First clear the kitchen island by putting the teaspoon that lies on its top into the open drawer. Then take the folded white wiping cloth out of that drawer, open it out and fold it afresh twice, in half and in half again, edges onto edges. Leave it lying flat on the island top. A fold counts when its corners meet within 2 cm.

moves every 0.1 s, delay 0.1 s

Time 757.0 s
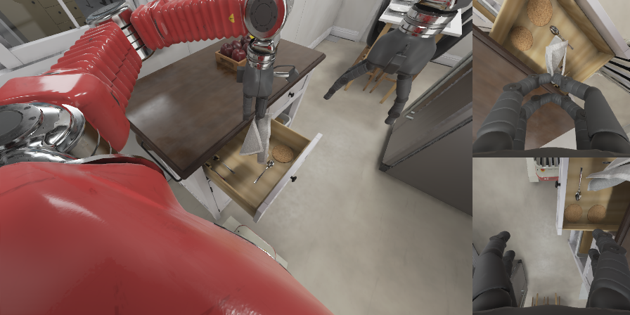C558 R582567333500600500421500561126t518426647i518574647m482574647r482426647e613519258 L515579339498600502503502400000t518508644i518494644m482495642r482505642e440540358

L488440519499472498500e490471497
Re500501500 L482448527500472500500e482465493
L477457535500471501500e476464489
L471472542499473502500e473468486
L468487545498477503500e474480487
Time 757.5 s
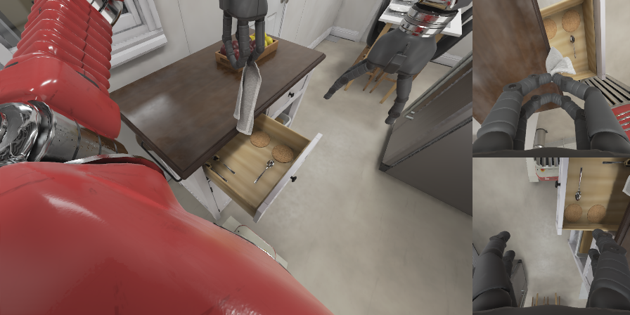C558 R582567333500600500421500561126t518426647i518574647m482574647r482426647e613519258 L506551355499600499555500417000t518508644i518494644m482495642r482505642e431523354

L469499541497482502500e480494491
L472508536497486501500e482506494
L475514528497493500500e483511495
L477518522496498498500
L478520519496500497500
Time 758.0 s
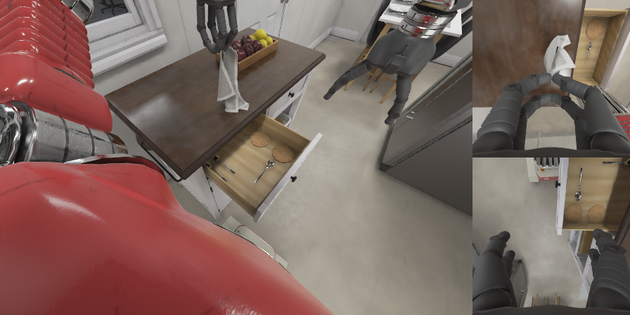C558 R582567333500600500421500561126t518426647i518574647m482574647r482426647e613520258 L490554374499600492575495434000t518508644i518494643m482495642r482505642e420520349

L478522519496500497500
L476524520496500497500
L474526521496500496500
L474527522497501495500
L474527522497501496500
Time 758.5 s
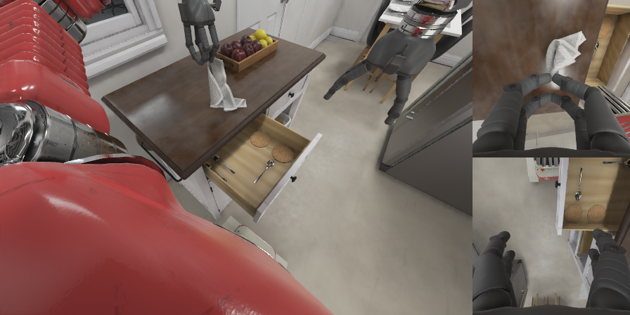C558 R582567333500600500421500561126t518426647i518574647m482574647r482426647e613520258 L477568386506598483574484435000t518508644i518494643m482495642r482505642e412528347

L474527522496500496500
L474527522496500495500
L473527523497500495500
L474526522497500496500
L478521517497500497500
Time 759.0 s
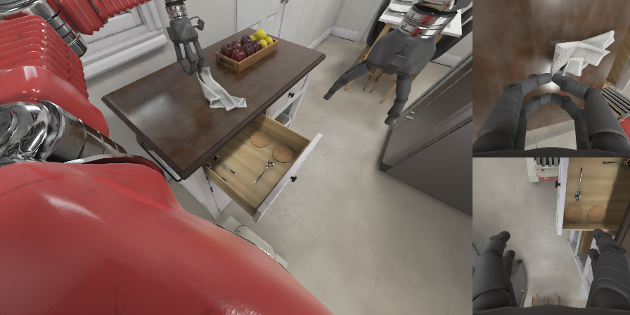C558 R582567333500600500421500561126t518426647i518574647m482574647r482426647e613520258 L463584398514596476572473436000t518508644i518494644m482495642r482505642e409533345

L482517515498500498500
L484515514499500498500
L484514513499500498500e506499504
L484513512499500498500e507499504
L485512513e509504505
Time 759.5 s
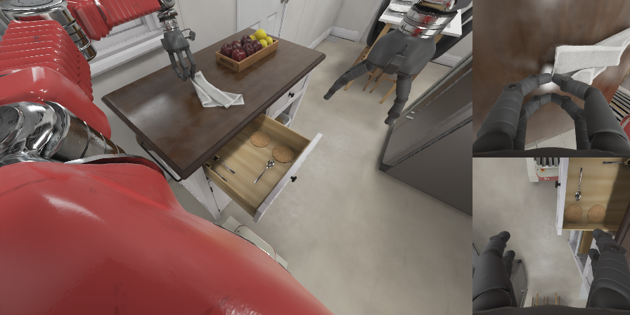C558 R582567333500600500421500561126t518426647i518574647m482574647r482426647e613520258 L453594407519594471571467437000t518508644i518494644m482495642r482505642e412535347

L485513512499500499500
L486512511499500498500
L492506506
hold
hold
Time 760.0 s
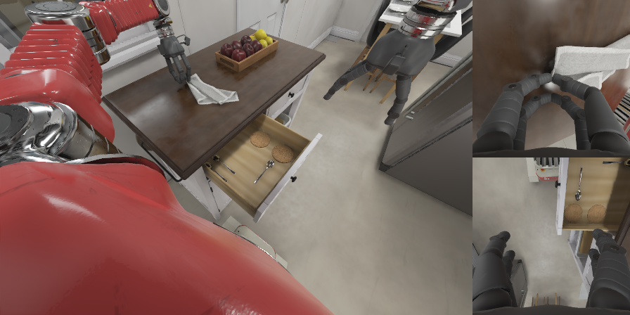C558 R582567333500600500421500561126t518426647i518574647m482574647r482426647e613520258 L448600412521593470570464438000t518508644i518494644m482495642r482505642e417538350

L499498500
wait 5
Lt500481489i500528482m500526484r500475484
Lt500492496i500513493m500511495r500489495
Lt500504501i500496501m500494502r500506502
Lt500508503i500490503m500489504r500511504
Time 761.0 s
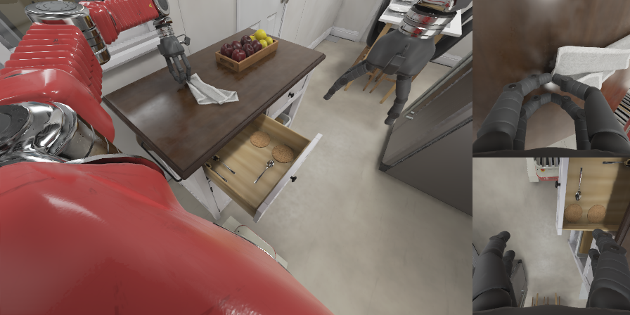C558 R582567333500600500421500561126t518426647i518574647m482574647r482426647e613520258 L447600412521593470570464438000t518508644i518494644m482495643r482505643e417538350

Lt500509503i500489503
Lt500506502i500492502
Lt500501500i500498500
Lm500499500
L499491499502500502500i500501500
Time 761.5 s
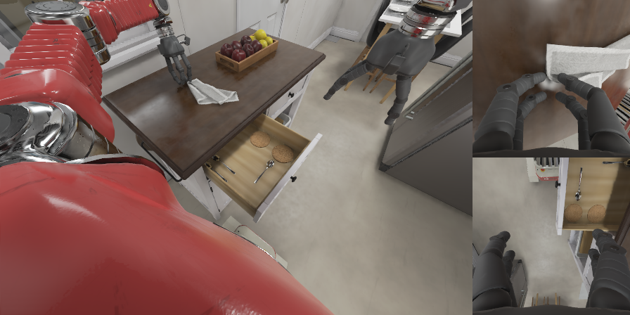C558 R582567333500600500421500561126t518426647i518574647m482574647r482426647e613520258 L447600412521593470570464438018t518517647i518483646m482484647r482515647e417538350

L499480499505500505500
L502474497505495508500
L506474495504487508500
L510477492503477507500
L513479489502470506500
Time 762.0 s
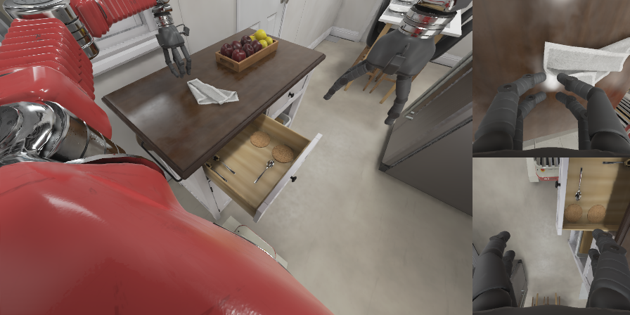C558 R582567333500600500421500561126t518426647i518574647m482574647r482426647e613520258 L448591412514597478579476443016t518516647i518484646m482484647r482516647e412534347

L514480488502467506500
L515480488501465506500
L516480488501464506500
L515480487501465505500
L516479487501465505500
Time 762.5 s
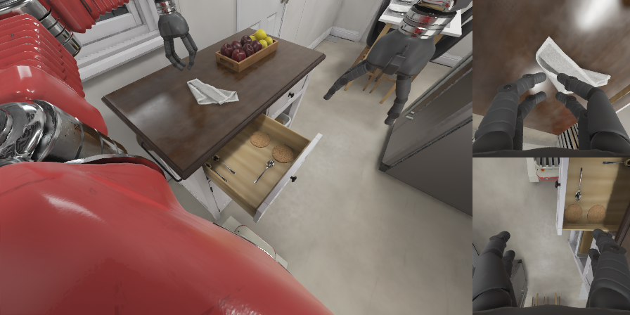C558 R582567333500600500421500561126t518426647i518574647m482574647r482426647e613520258 L456580406512599490599488499016t518516647i518484646m482484647r482516647e406532343

L516480488501465506500e502493500
L516481489501465506500e504490501
L516481488501465505500
L515481488501467505500
L513483489501470505500
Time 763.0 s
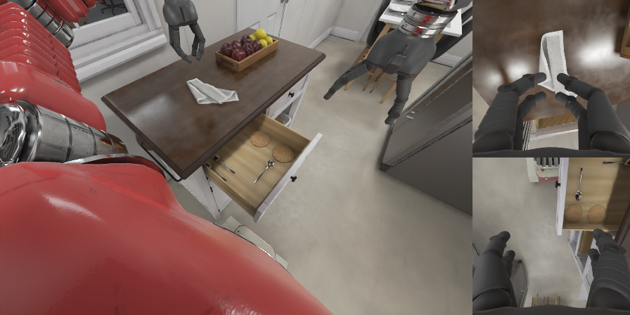C558 R582567333500600500421500561126t518426647i518574647m482574647r482426647e613520258 L465569400505600499579497561016t518516647i518484646m482484647r482516647e406528343

L509488493500479504500
L504494497500491501500
L500498499500498500500
hold
hold
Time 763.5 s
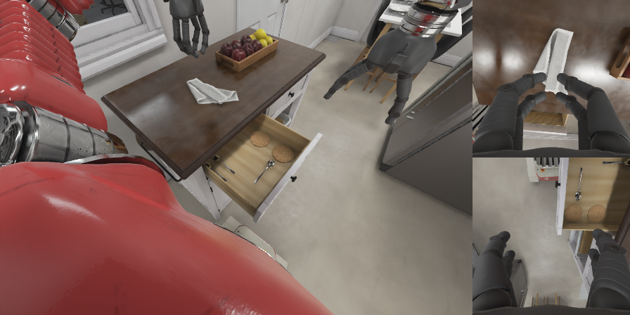C558 R582567333500600500421500561126t518426647i518574647m482574647r482426647e613519258 L469565397500600500556500583016t518516647i518484646m482484647r482516647e409526345

hold
L499511495501499500500t500498500i500502500m500502500r500498500
L499525491502497500500t500495500i500505500m500505500r500495500
L498536488503496499500m500505500r500495500
L498542486503495499500t500496500i500504500m500505500r500495500
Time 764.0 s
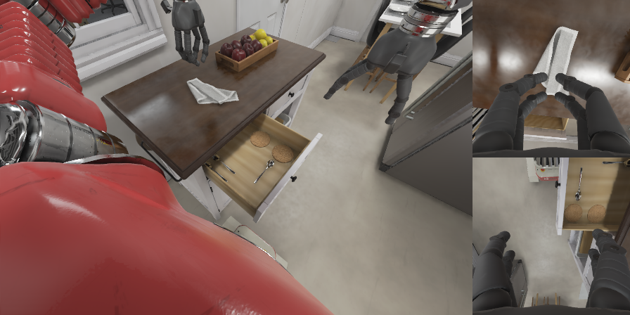C558 R582567333500600500421500561126t518426647i518574647m482574647r482426647e613519258 L469572395500600502554498584010t518513647i518487647m482487647r482513647e407528344

L498544485503494499500t500493497i500510496m500510496r500489496
L499541486503495499500t500499500i500501500m500501500r500499500
L499533489502497499500t500496498i500506497m500507497r500493497
L499525492502498499500t500491496i500513494m500515493r500486493
L499517496501498500500t500501501i500498501m500498501r500503501
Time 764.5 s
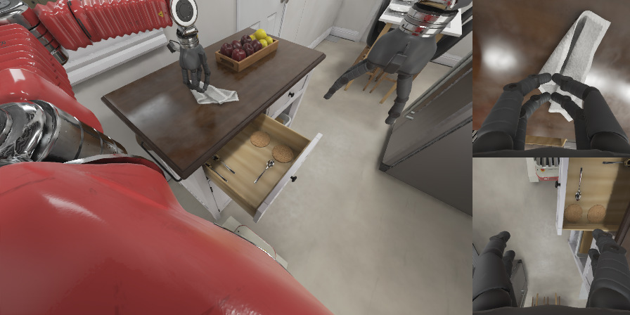C558 R582567333500600500421500561126t518426647i518574647m482574647r482426647e613519258 L469594388501600507547493588000t518507645i518494644m482493645r482506645e400535339

L499512498
L500510499i500496502
L499509498
L494505492
L489501486
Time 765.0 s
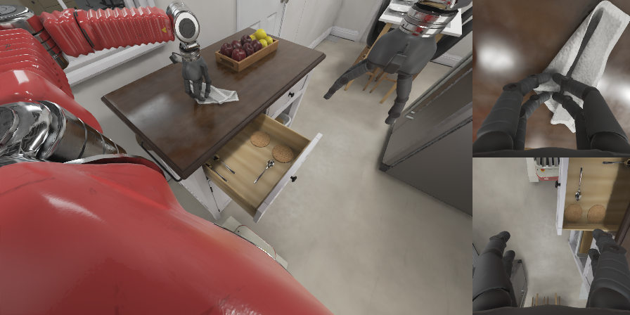C558 R582567333500600500421500561126t518426647i518574647m482574647r482426647e613519258 L468601387500600508546493589002t518509646i518491646m482491646r482510646e399536338

L487499482
L487499481
L487499481i500499501
L487499482
L487500482
